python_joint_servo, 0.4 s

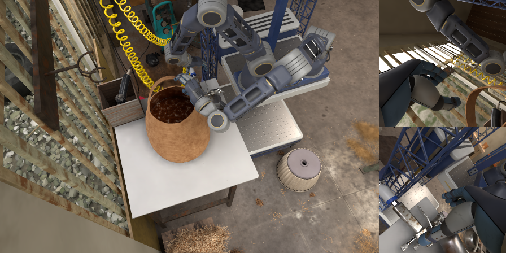R joints 99 29 -15 126 -13 59 159, 36 -384 143, 0 0 -100, -13 99 0, 81, tips 12 -8 104, 18 86 105, 3 86 105, -10 87 102. L joints -50 58 31 58 73 84 -123, 277 -500 387, -76 -44 -47, 52 2 -85, 45, tips 13 -11 104, 18 -68 105, 4 -68 105, -10 -69 102. Torso joints 509. Camera 918 -607 1256, -46 8 -88, 29 95 -7
right.servo_j([1.722, 0.513, -0.265, 2.191, -0.226, 1.029, 2.769])
right.gripper.move(0.081)
right.move_thumb(0.012, -0.008, 0.104)
right.move_index(0.018, 0.086, 0.105)
right.move_middle(0.003, 0.086, 0.105)
right.move_ring(-0.010, 0.087, 0.102)
left.servo_j([-0.873, 1.017, 0.534, 1.007, 1.274, 1.473, -2.152])
left.gripper.move(0.045)
left.move_thumb(0.013, -0.011, 0.104)
left.move_index(0.018, -0.068, 0.105)
left.move_middle(0.004, -0.068, 0.105)
left.move_ring(-0.010, -0.069, 0.102)
torso.move(0.509)

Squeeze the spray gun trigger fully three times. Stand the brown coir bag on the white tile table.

right.servo_j([1.684, 0.642, -0.317, 2.195, -0.176, 0.896, 2.735])
right.move_thumb(0.013, -0.008, 0.104)
right.move_index(0.018, 0.087, 0.106)
right.move_ring(-0.011, 0.087, 0.102)
left.servo_j([-0.982, 1.109, 0.535, 0.889, 1.250, 1.458, -2.166])
left.move_thumb(0.013, -0.010, 0.105)
left.move_middle(0.003, -0.068, 0.105)
torso.move(0.510)
